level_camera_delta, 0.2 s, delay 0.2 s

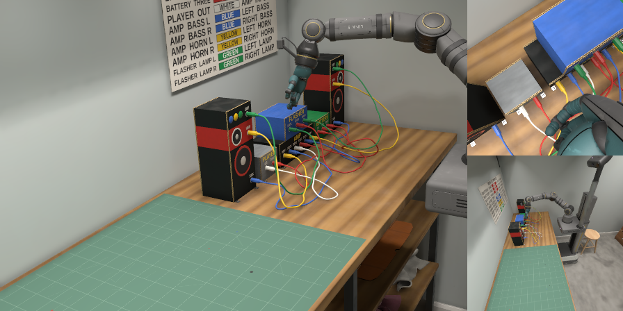R 119 436 1530, -46 56 -69, 10 80 59, 18, tips 14 18 91, 14 61 92, 5 36 63. Base. Camera 664, -3 35 93, 100 7 0

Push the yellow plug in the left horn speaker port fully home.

R487500483497498499500t500500500m500500500 B500500500
